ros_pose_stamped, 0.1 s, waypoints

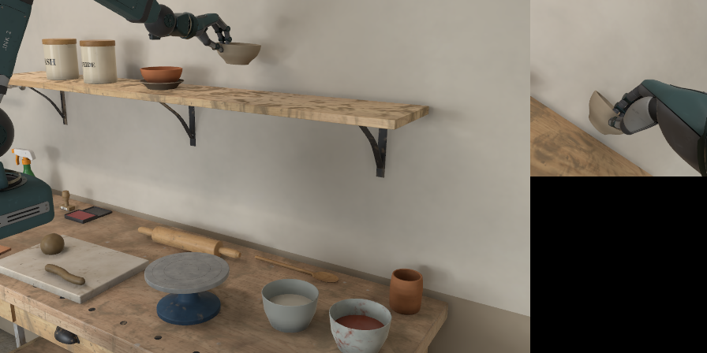R 732 -63 1550, 69 -9 -72, 72 -8 69, 1, tips 16 40 124, 21 57 125, 4 56 126. Camera -507 -1027 1637, 80 53 -28, 55 -83 0
pose: {position: {x: 0.7319, y: -0.0630, z: 1.5499}, orientation: {x: 0.691, y: 0.618, z: 0.246, w: 0.282}}
gripper: {position: 0.0012}
thumb: {thumb_x: 0.0156, thumb_y: 0.0402, thumb_z: 0.1237}
index: {index_x: 0.0210, index_y: 0.0570, index_z: 0.1249}
middle: {middle_x: 0.0037, middle_y: 0.0557, middle_z: 0.1256}

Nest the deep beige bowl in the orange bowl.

pose: {position: {x: 0.7280, y: -0.0028, z: 1.5500}, orientation: {x: 0.664, y: 0.647, z: 0.260, w: 0.270}}
gripper: {position: 0.0000}
thumb: {thumb_x: 0.0166, thumb_y: 0.0569, thumb_z: 0.1168}
index: {index_x: 0.0202, index_y: 0.0459, index_z: 0.1203}
middle: {middle_x: 0.0041, middle_y: 0.0483, middle_z: 0.1221}
